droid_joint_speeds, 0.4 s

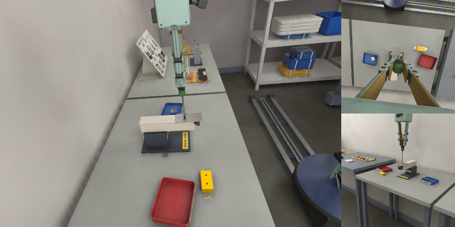R joints -9 41 79 0 60 -169, 910 143 306, 0 0 -100, 4 100 0, 30. Torso joints 156. Camera 882 706 570, 11 -80 -58, -99 -6 -11

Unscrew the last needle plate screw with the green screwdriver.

[0.00, -0.01, -0.02, 0.01, 0.03, 0.36, 0.88, 0.000]
